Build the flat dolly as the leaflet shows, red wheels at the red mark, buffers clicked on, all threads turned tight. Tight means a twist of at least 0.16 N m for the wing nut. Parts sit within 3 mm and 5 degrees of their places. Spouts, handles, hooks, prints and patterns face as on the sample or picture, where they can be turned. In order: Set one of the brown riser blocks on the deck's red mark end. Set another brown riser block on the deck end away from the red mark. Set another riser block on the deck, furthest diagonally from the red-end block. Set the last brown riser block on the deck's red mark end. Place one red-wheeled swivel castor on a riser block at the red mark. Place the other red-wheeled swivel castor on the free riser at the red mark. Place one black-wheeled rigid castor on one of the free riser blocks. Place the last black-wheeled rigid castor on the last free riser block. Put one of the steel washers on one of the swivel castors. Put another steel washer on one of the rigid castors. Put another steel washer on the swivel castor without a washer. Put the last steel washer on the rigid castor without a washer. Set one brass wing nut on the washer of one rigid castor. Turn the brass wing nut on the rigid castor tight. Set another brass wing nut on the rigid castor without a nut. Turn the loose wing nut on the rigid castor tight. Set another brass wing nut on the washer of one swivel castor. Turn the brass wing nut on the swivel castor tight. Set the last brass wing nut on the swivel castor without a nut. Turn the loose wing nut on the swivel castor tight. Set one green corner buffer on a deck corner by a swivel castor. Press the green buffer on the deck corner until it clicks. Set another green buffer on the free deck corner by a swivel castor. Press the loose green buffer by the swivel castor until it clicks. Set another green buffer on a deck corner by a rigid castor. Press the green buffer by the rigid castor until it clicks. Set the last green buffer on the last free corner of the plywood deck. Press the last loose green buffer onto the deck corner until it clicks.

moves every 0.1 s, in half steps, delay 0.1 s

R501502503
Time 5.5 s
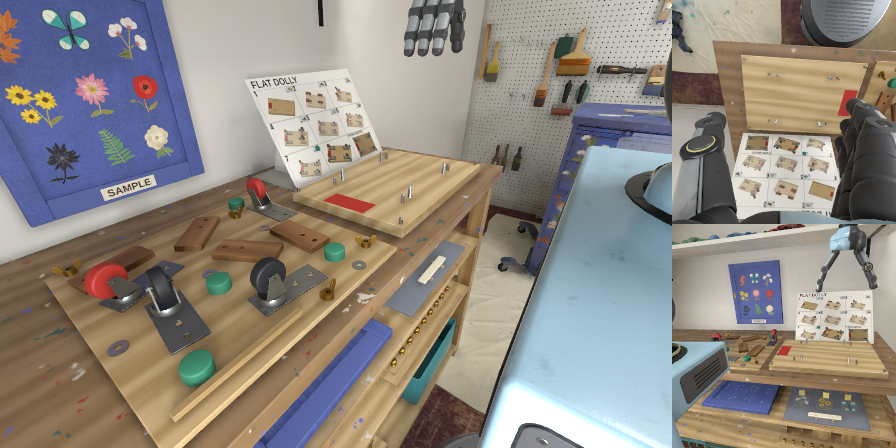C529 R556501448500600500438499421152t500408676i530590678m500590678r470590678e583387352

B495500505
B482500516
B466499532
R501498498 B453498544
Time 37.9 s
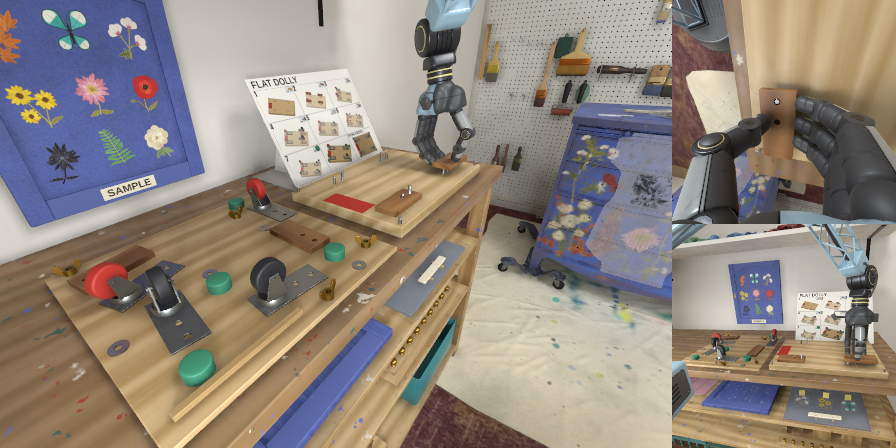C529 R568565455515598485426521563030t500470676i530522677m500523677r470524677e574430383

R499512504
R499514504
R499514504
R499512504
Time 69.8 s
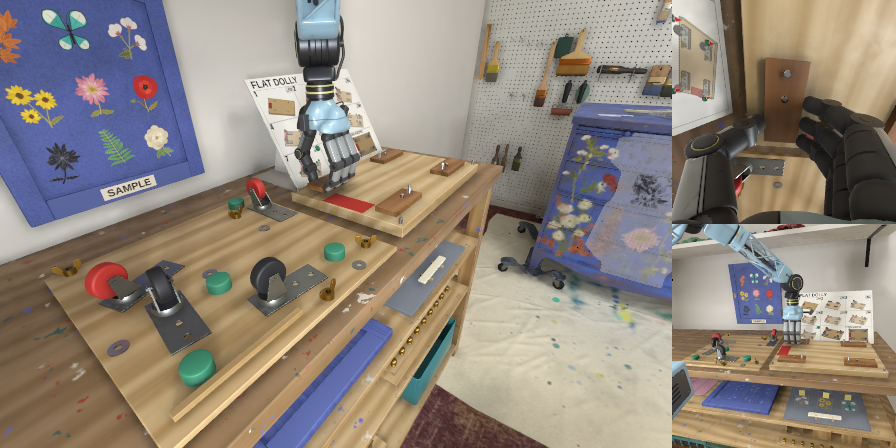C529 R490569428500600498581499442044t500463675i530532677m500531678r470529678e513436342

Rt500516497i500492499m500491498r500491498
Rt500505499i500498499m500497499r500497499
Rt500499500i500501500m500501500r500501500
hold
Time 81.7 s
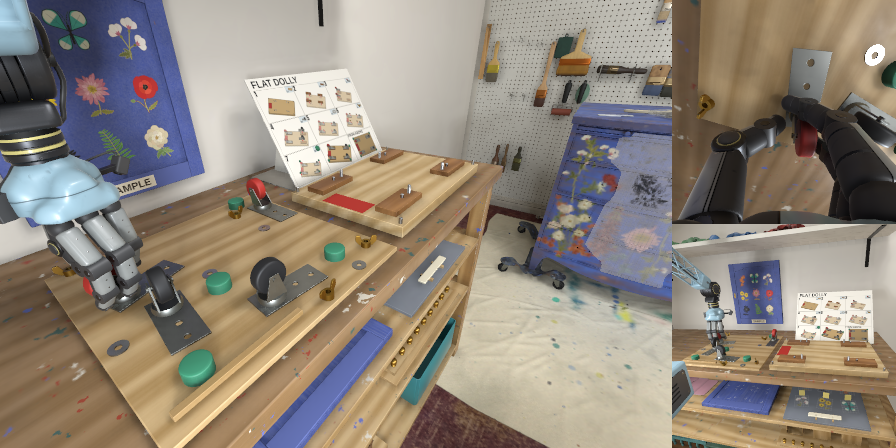C529 R412571340500600500593500463037t500491674i530504677m500552678r470545678e493441286

Ri500502501m500495500r500501500
Rr500501500
Rt500505498i500497499m500497500r500496500
Rt500513494i500493497m500494500r500491499
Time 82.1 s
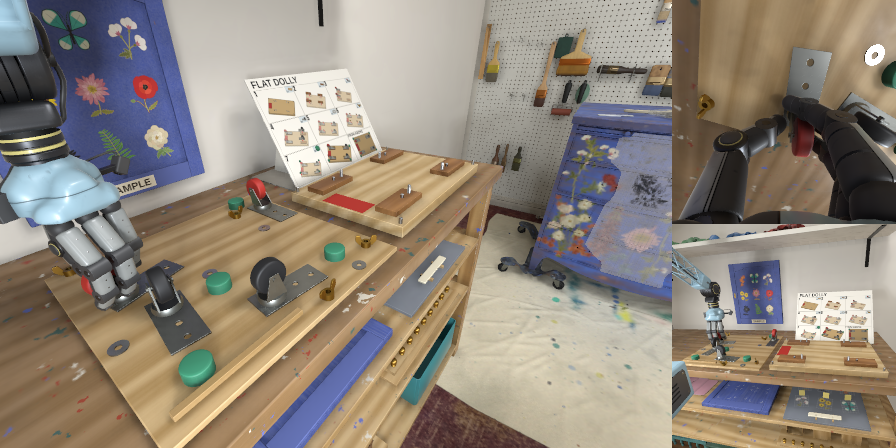C529 R412571340500600500593500463033t500491676i530506678m500548678r470545678e493441286

Rt500518490i500489495m500490499r500488498
Rm500491499
Rt500513493i500493497m500488498r500491498
Ri500496499r500491499
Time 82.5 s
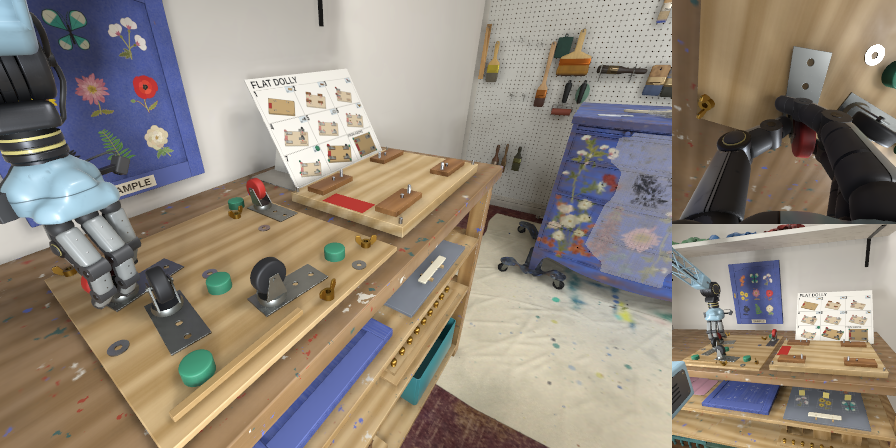C529 R412571340500600500593500464024t500500671i530496673m500547678r470539677e493441286

Rt500511495
Rm500487498
hold
Rm500486498r500491498
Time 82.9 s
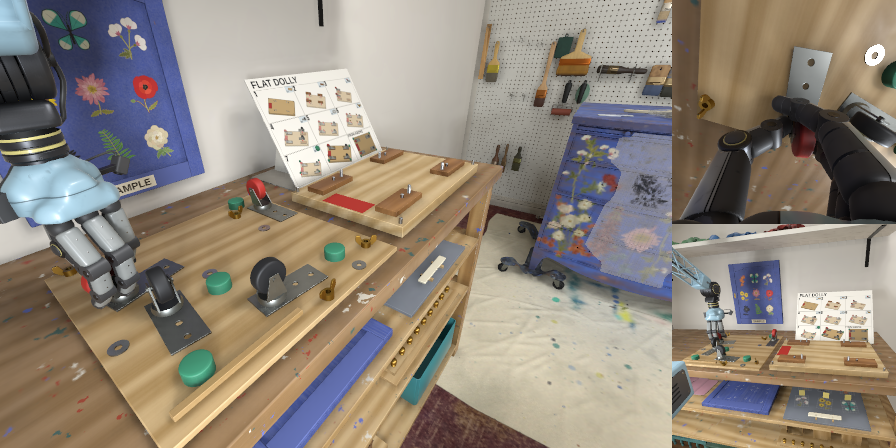C529 R412571341500600500593500464024t500500672i530493673m500547678r470538677e493441286

hold
hold
R502496501e494512459
R502490501e494510459
R502488501e498506462
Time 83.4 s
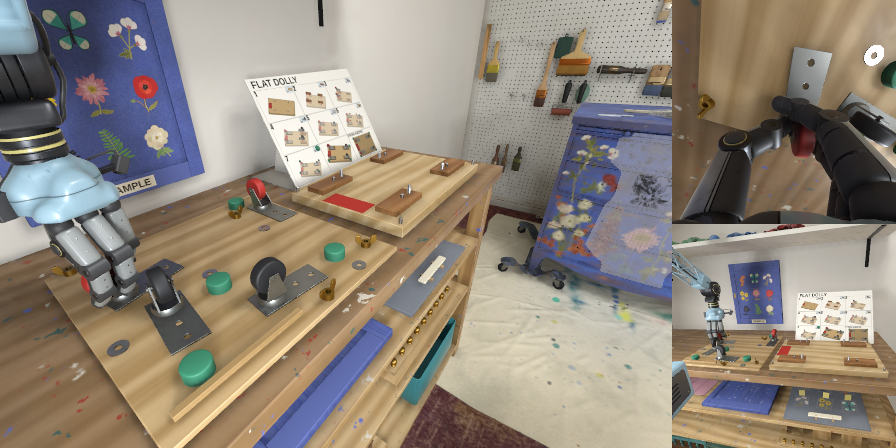C529 R412570340500600500593500464024t500500672i530493673m500547678r470538677e493441285

R502486504e498504464
R504474505
R510456507
R529434515498502499500
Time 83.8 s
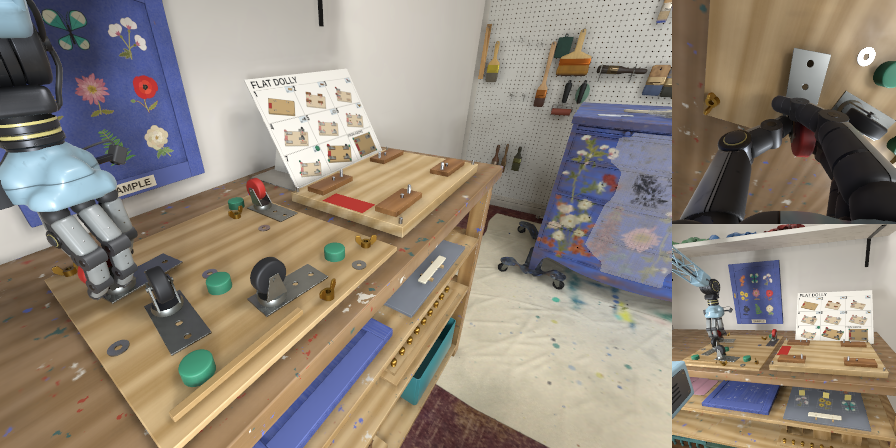C529 R412566341500600500593500464024t500500672i530493673m500547678r470538677e494439285

R549422527
R576416546498504499500
R599420557500506497500
R615436566500506497500
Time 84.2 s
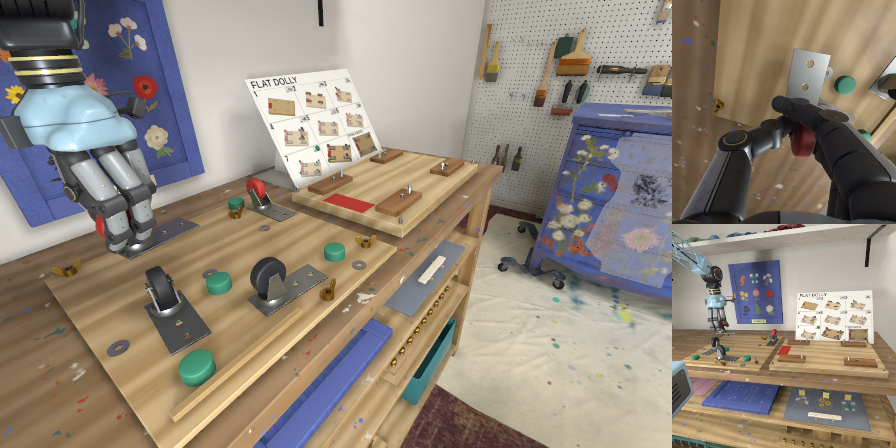C529 R424550347500600500592500461024t500500672i530493673m500547678r470538677e502428285

R623454569498506496500
R626476571498506496500
R628492572498508496500
R626502571498508496500
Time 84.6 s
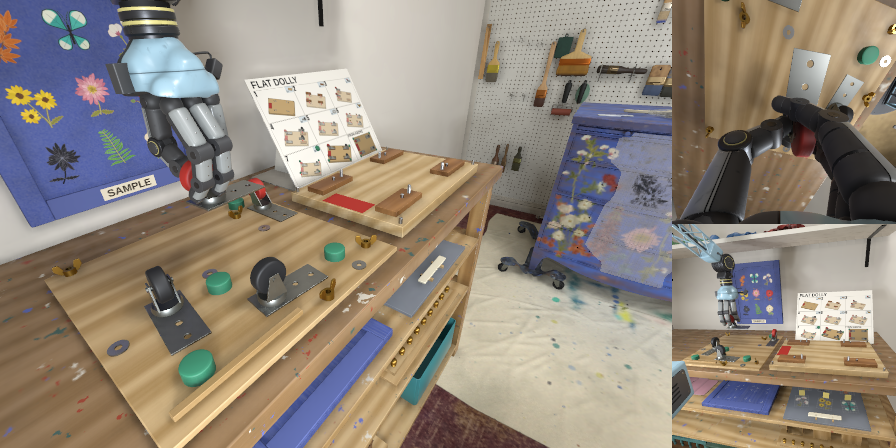C529 R452541362501600499590499457024t500500672i530493673m500547678r470538677e516412292

R626502571498506496500
R623502572500506497500
R624504570500506497500
R624504570498506496500
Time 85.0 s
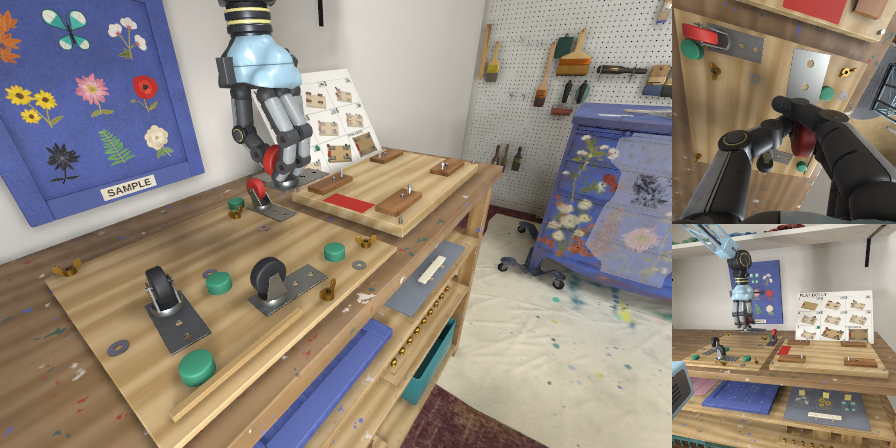C529 R475541375501600498588498453024t500500672i530493673m500547678r470538677e522408299

R624508570498508496500
R624518570499508494500
R621530568501506496500
R610544562500506497500
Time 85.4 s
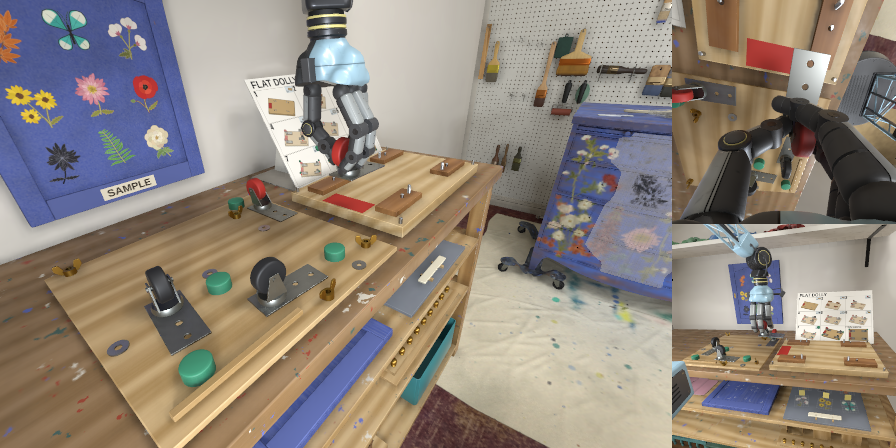C529 R501543389503600497586496449024t500500672i530493673m500547678r470538677e528405309

R596554555
R569554541500504497500
R545544527
R522528513
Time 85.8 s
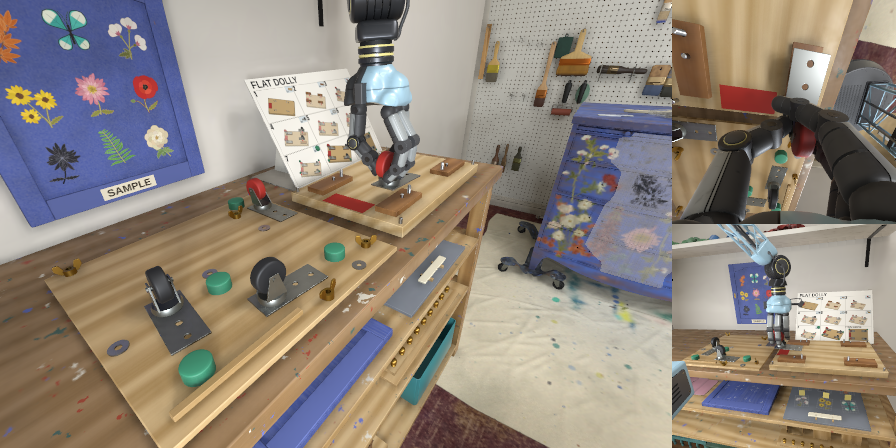C529 R519553399503600496584495446024t500500672i530493673m500547678r470538677e529408322

R508516506
hold
hold
hold
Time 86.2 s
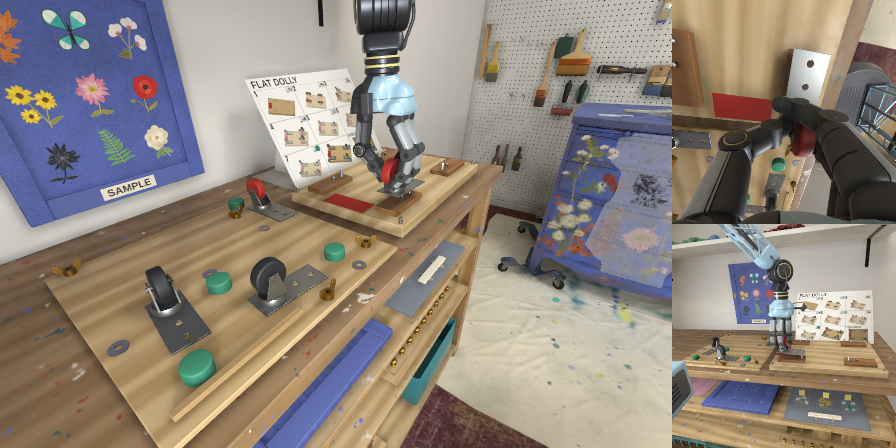C529 R520556400504600497584495446024t500500672i530493673m500547678r470538677e528410325

hold
R499504504501500498500t500510495i500499500r500491499
R499506504502500497500
R497508505501500496500
R497508505501500496500
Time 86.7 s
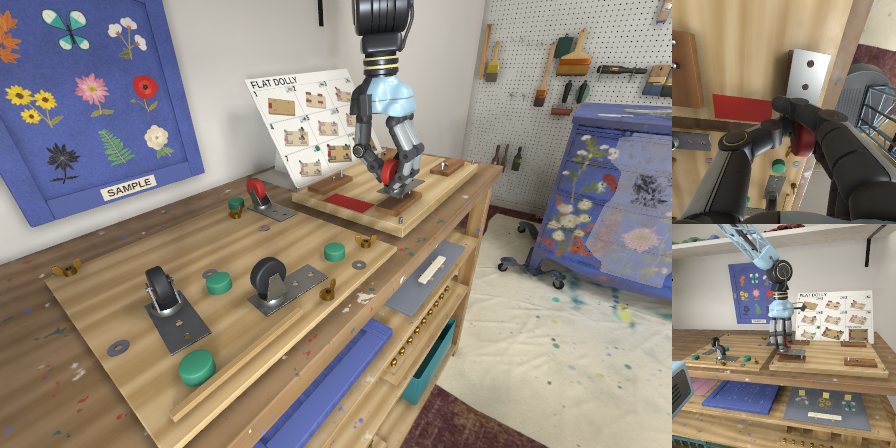C529 R520557400505600498584495446024t500499673i530493673m500547678r470538678e527410325

R497510505503498495500
R498510503503498495500
R496508502
R498508503
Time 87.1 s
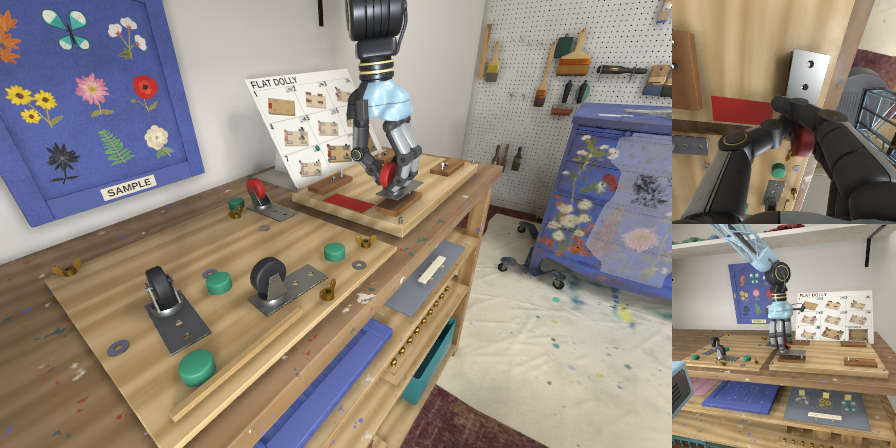C529 R520558400508600499584493447024t500499673i530492673m500547678r470537678e525412324

R499508502
R499510502
R500510503
R500512503
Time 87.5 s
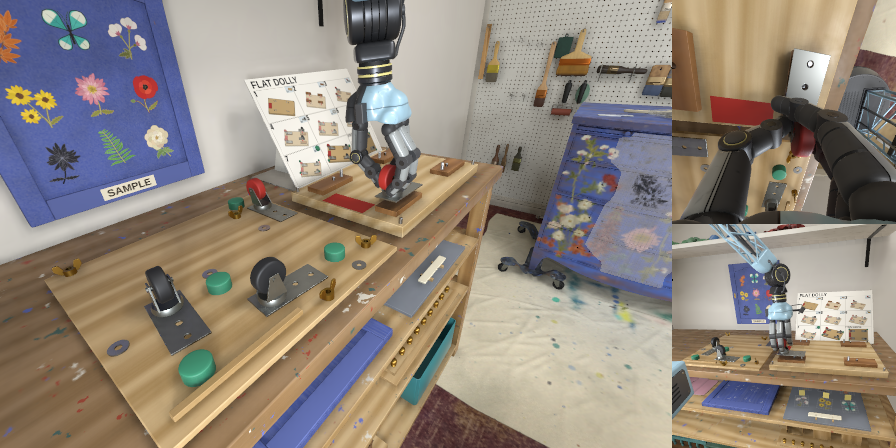C529 R519560400508600499584493447024t500499673i530492673m500547678r470537678e524413324

R500512503
R500514503
R500514503
R500514503
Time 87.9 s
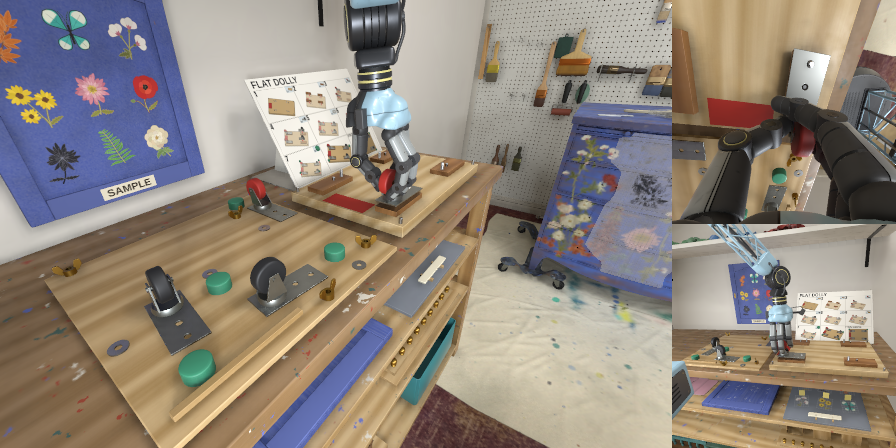C529 R520562400508600499584493447024t500499673i530492673m500547678r470537678e523414325

R499512502
R499510502
R500506503
hold
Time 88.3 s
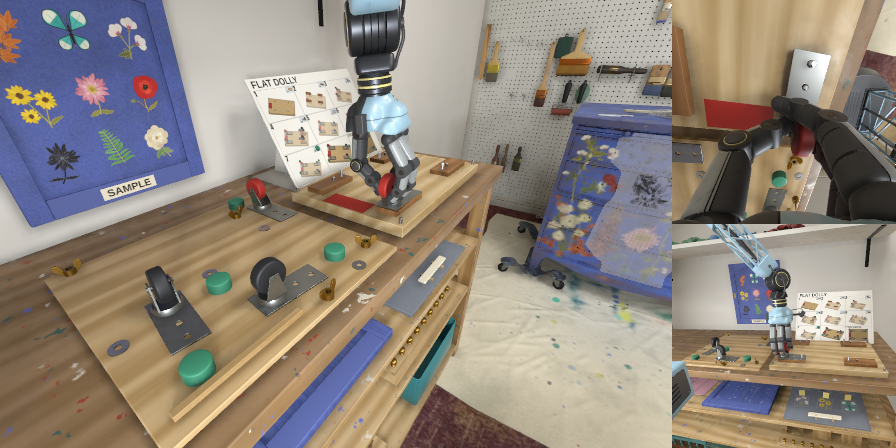C529 R519564400508600499584493447024t500499673i530492673m500547678r470537678e523415326

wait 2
R500504503t500505498m500493499r500495499
Rt500499500m500499500r500499500
Ri500501500m500501500r500501500
hold
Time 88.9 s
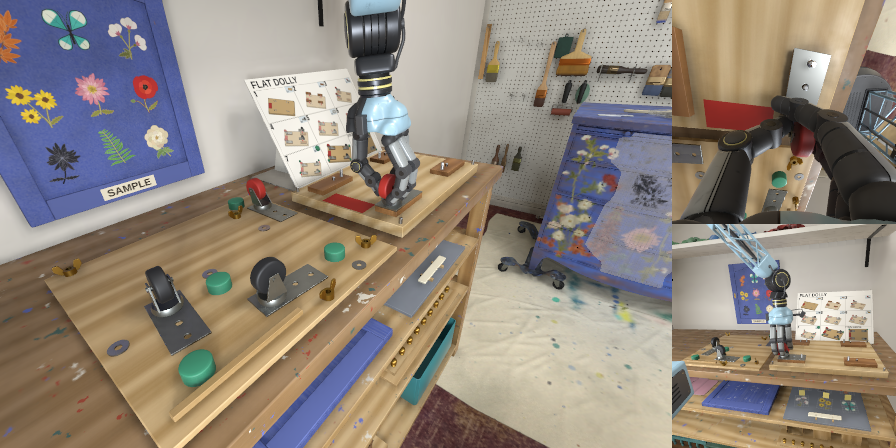C529 R520564400508600499584493447025t500499673i530492673m500547678r470538678e523415326

Rt500499500i500502500m500501500r500501500
Ri500502500m500501500r500501500
Rt500494500i500506501m500505500r500505500
Rt500483501i500517503m500508500r500509500
Rt500475502i500523504m500511500r500511500
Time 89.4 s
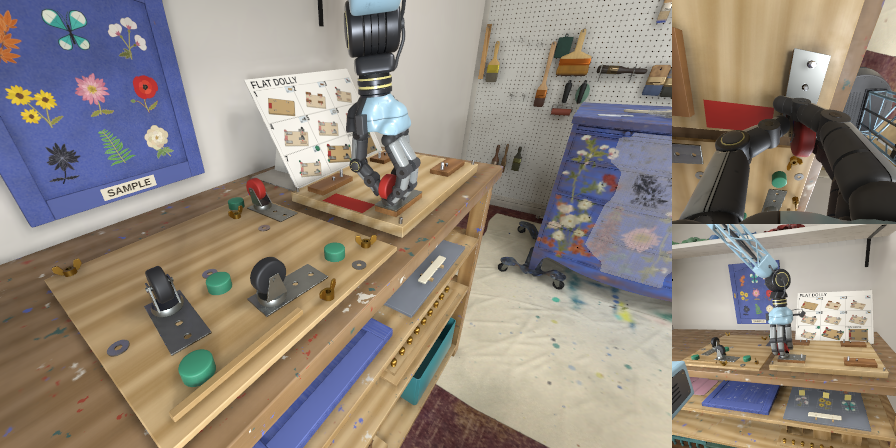C529 R520564400508600499584493447033t500495673i530496673m500551678r470541678e523415326

Rt500473502i500523503m500511500r500512500
Rt500476502i500525503m500511500r500512500
Rt500481501i500526502m500511500r500512500
Ri500520501m500507500r500507500
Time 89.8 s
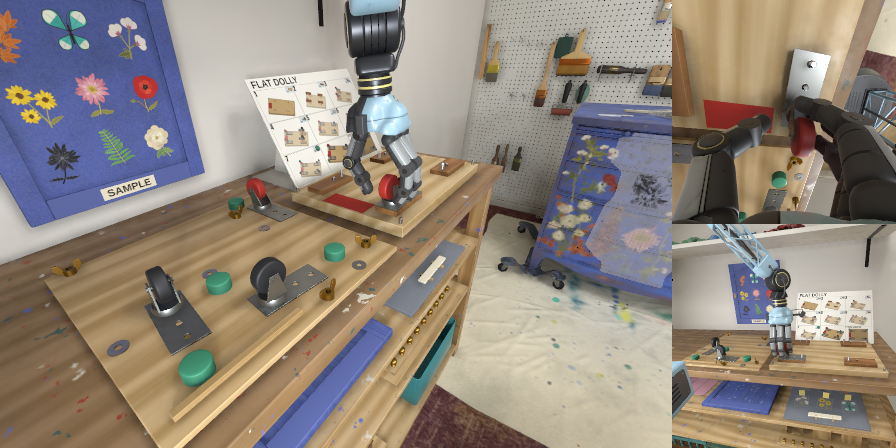C529 R520564400508600499584493447073t500467676i530524678m500564678r470555678e523415326

Rm500503500r500503500
R499500502t500496500m500499500r500499500
R499498502m500498500r500498500
R498488503500498500500m500497500r500497500
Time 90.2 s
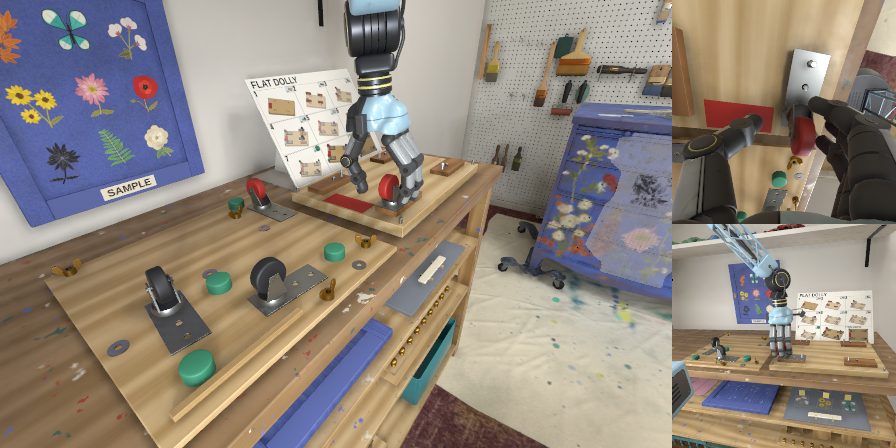C529 R520563400508600499584493447087t500458676i530540678m500568678r470559678e523415326

R498474503500494500500m500497500r500497500
R492458504500484500500m500497500r500497500
R485450504500468500500m500497500r500497500
R475454507500450500500m500497500r500497500
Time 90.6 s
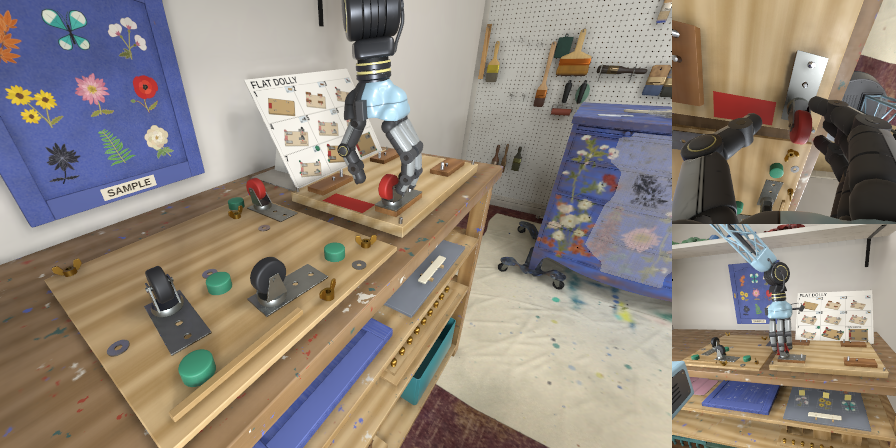C529 R518556400508600500588493454084t500457676i530540678m500565678r470556678e525412323

R469466510500434500500m500497500r500497500
R462480512499424502500m500496500r500497500
R458492512497418500500r500496500
R458500512498414499500m500496500r500496500
